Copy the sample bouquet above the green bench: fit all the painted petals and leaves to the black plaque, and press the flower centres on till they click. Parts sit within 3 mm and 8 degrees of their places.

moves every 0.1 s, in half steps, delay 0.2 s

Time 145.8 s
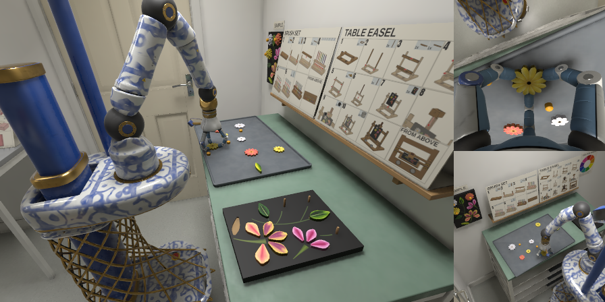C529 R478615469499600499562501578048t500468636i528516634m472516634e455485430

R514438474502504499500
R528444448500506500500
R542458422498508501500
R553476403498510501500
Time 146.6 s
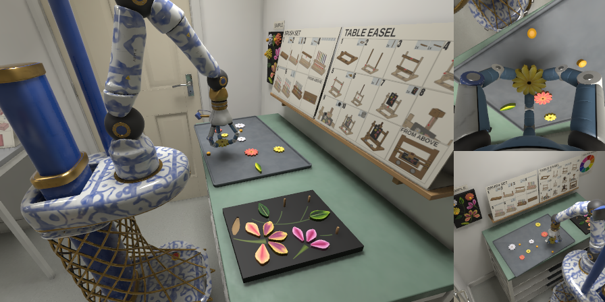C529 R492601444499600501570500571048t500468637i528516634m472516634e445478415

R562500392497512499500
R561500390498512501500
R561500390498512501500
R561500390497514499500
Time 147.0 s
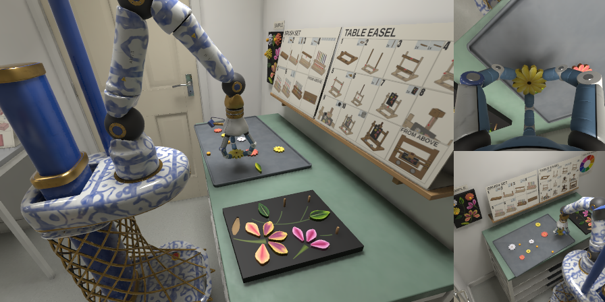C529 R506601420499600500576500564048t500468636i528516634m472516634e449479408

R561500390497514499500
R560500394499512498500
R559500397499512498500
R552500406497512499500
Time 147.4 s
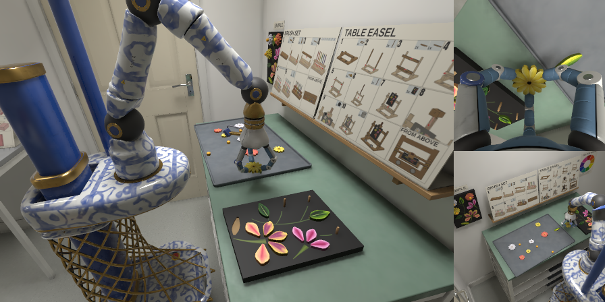C529 R519601396499600500582501557048t500468636i528516634m472516634e457482400

R547500416497510499500
R541502429497508499500t500517491i478488488
R534504439499506498500
R526506455499504498500
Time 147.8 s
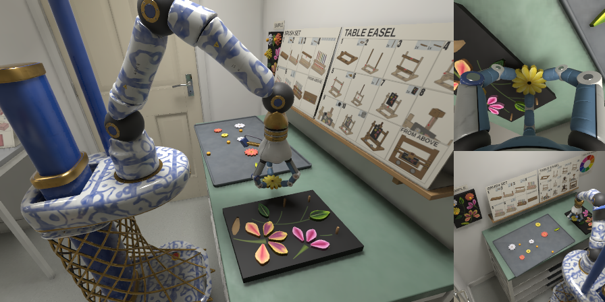C529 R530601376499600500587501550048t500468636i528516634m472516634e465488392

R518508468497504499500
R512508479
R505508490499502498500
R501506497
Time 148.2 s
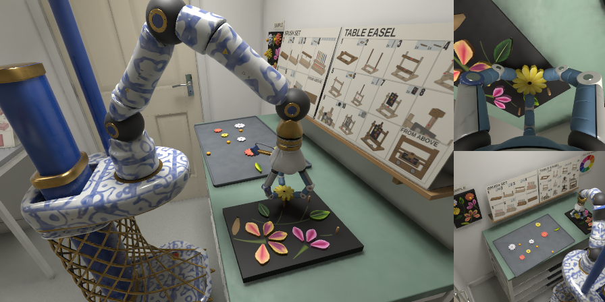C529 R535602367499600500588501547048t500469636i528516634m472516634e470493387

R500504500
hold
R500502500
hold
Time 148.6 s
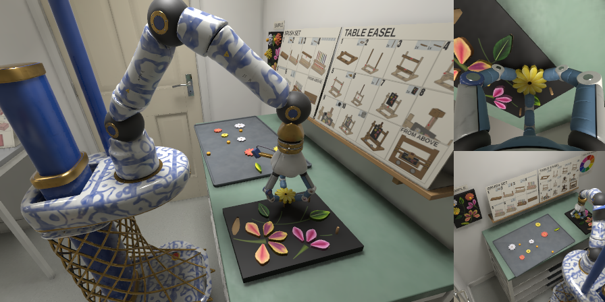C529 R536604366500600500589500546048t500469636i528516634m472516634e471494386

hold
hold
R498506501
R498514501500498500500
R498514501
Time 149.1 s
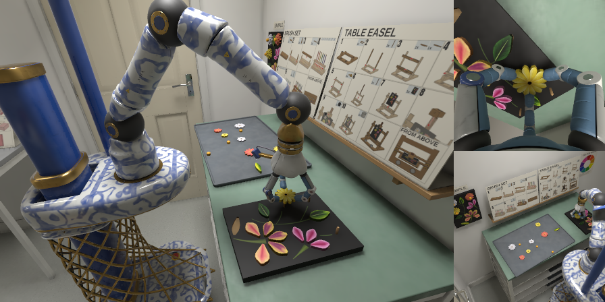C529 R536604366500600499589500546047t500469636i528516634m472516634e471494386

R500510500
R500506500
R500504500
R500502500
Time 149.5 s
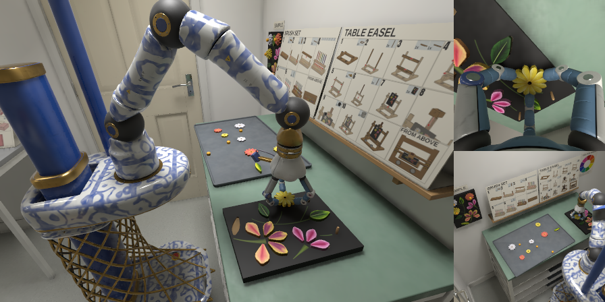C529 R535607366500600500588501547047t500469636i528516634m472516634e472495386

R500502500
hold
hold
hold
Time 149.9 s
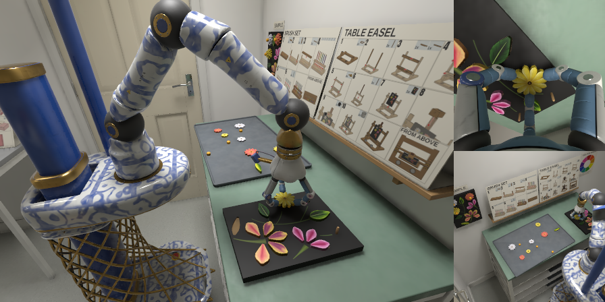C529 R535607366500600500588500547047t500469636i528516634m472516634e473495386

R500512500
R500524500
R499526498
R499522498
R500514500
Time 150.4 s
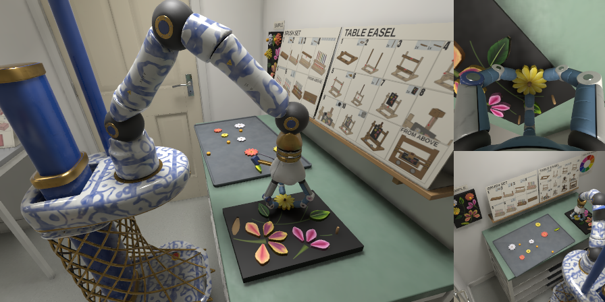C529 R535610366500600500588501547047t500469636i528516634m472516634e474496385

hold
hold
R500500500t500510495i488493495m512493495
R500496500t500500501i499500500m501500500
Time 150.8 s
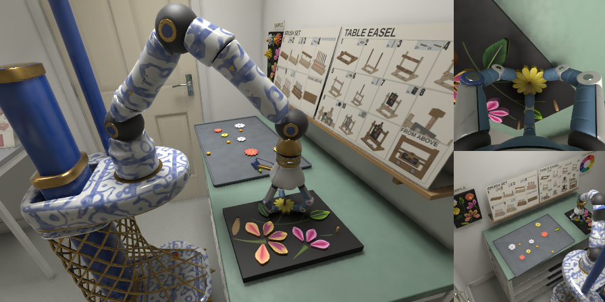C529 R535613366500600500588500547048t500469635i528516634m473516634e475498385

R500492500t500499501i501500501m499500501
R500490500t500499501i501500502m499500502
R500488500t500498502i501501503m499500503
R500488500t500497504i502501504m498501504
R500492500t500497504i503501504m498501504
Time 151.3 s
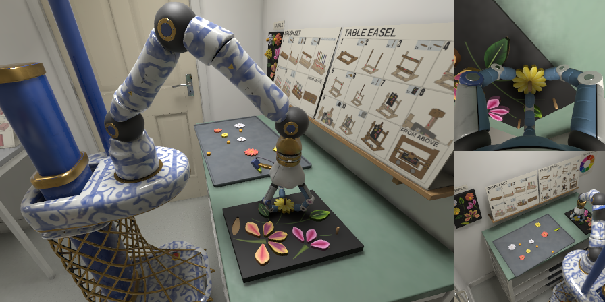C529 R535612366500600500588500547051t500467637i529517636m471517636e474497385

R500496500t500497502m497501502
Rt500498500i502501501m498501501
hold
hold
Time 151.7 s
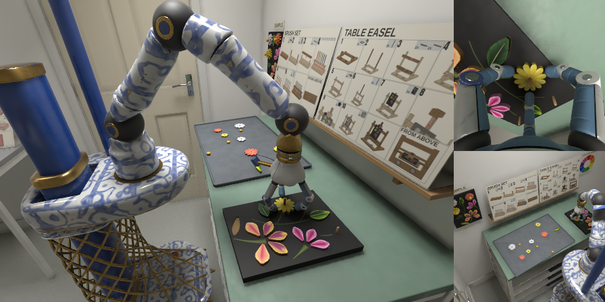C529 R535610366500600500588500547057t500464641i532519640m468519640e474496385

Rt500499500m499500500
R501496502t500499500
R500486506t500499500
R496476514
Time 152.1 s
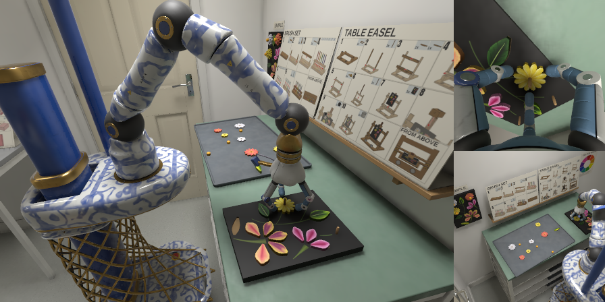C529 R535610366500600500588500547060t500462641i533519641m467519641e474496385

R492474532501498502500
R491478554501496502500
R489488576500494500500
R484494593500494500500
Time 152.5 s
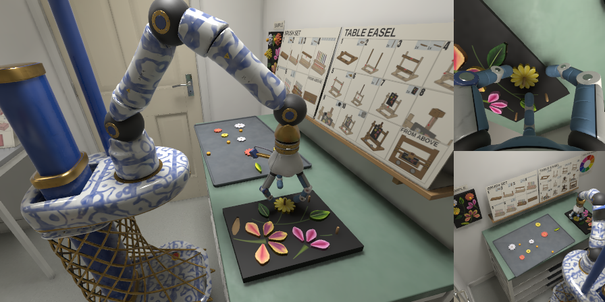C529 R534605371499600500588501548061t500461641i533519641m467519641e471494388

R482498606500494500500
R482500612501492502500
R480500613501492502500
R480500613501492502500
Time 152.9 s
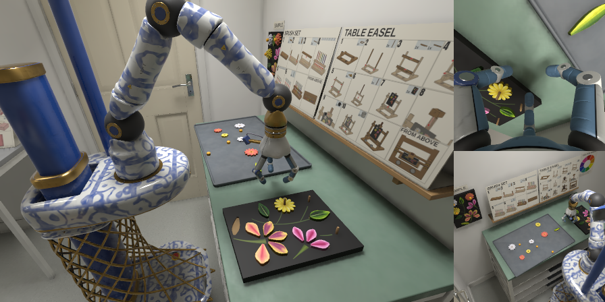C529 R531604395500600499585501553061t500461641i533519641m467519641e468489399

R480498613502492499500
R480500613502492499500
R482500606501494502500
R484500599501494502500
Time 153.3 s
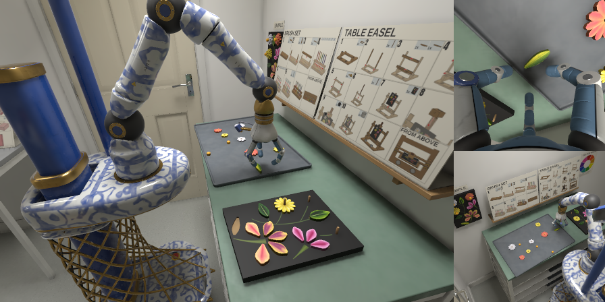C529 R527604417500600499582501557061t500461641i533519641m467519641e466487406

R485500590502494499500
R487500579502494499500
R489502565
R491504554501496502500
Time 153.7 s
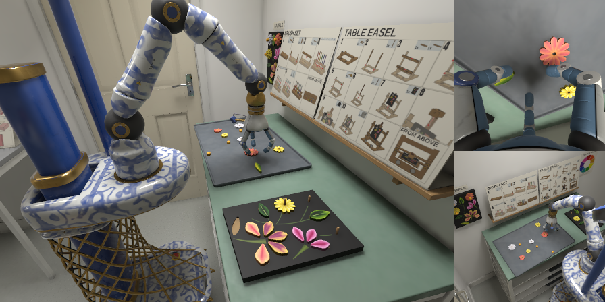C529 R523604438500600499579501561061t500461641i533519641m467519641e466487415

R493506541
R495508529502498499500
R497508516
R498506507
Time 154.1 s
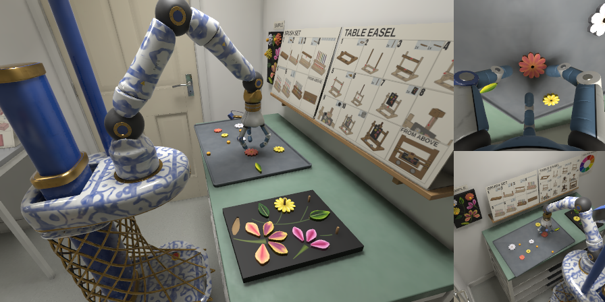C529 R521605450499600499578501563061t500461641i533519641m467519641e467489421

R501504502
R500504500
hold
hold
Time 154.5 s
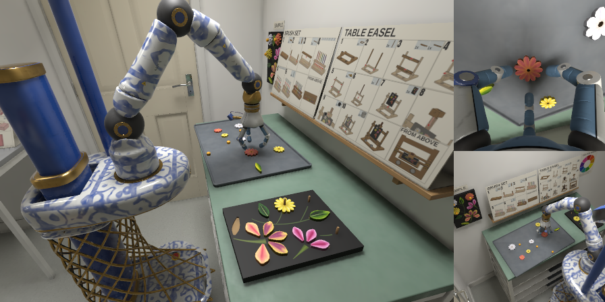C529 R521607451499600500578501563061t500461641i533519641m467519641e467490421

R500500500
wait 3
R500508500500502500500
R500516500500504500500
R500524500
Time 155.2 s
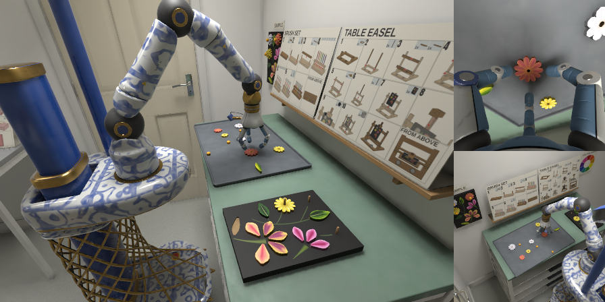C529 R521607451499600500578501563061t500461641i533519641m467519641e467490421

R500528500
R500526500
R500520500
R499512498
